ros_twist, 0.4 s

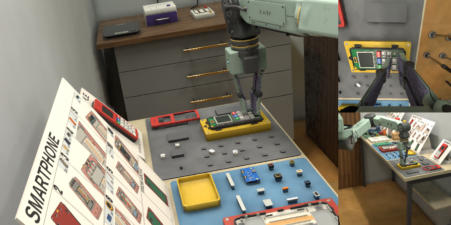R 629 -69 816, 0 0 -100, -100 -8 0, 15. Base. Camera 801 934 1259, 2 -92 -39, -99 4 -14

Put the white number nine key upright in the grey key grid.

twist: {linear: {x: 0.056, y: 0.015, z: 0.017}, angular: {x: 0.00, y: 0.00, z: 0.92}}
gripper: {position: 0.015}
cmd_vel: {linear: {x: 0.000, y: 0.000}, angular: {z: 0.000}}
